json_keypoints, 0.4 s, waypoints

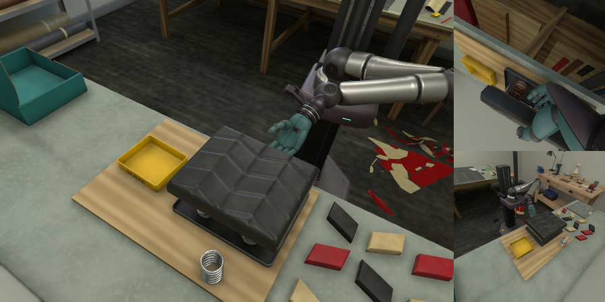R 536 -94 108, 90 -36 26, 24 -10 -97, 63, tips 15 9 125, 21 88 126, 4 88 125, -12 89 122, -28 90 109. Base. Camera 1114 38 689, -63 -27 -73, -43 90 4
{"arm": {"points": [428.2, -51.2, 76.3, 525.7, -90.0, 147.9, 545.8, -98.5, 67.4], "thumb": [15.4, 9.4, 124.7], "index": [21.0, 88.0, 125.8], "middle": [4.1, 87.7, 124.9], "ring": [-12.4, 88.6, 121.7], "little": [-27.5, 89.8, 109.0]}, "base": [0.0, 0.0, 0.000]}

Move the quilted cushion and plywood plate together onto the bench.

{"arm": {"points": [477.8, -59.3, 79.4, 575.9, -98.3, 148.6, 594.8, -106.3, 72.9], "thumb": [15.4, 10.4, 124.7], "index": [21.0, 83.2, 125.8], "middle": [4.1, 83.9, 125.2], "ring": [-12.4, 84.4, 121.7], "little": [-27.6, 85.9, 109.7]}, "base": [0.1, 0.0, 0.000]}
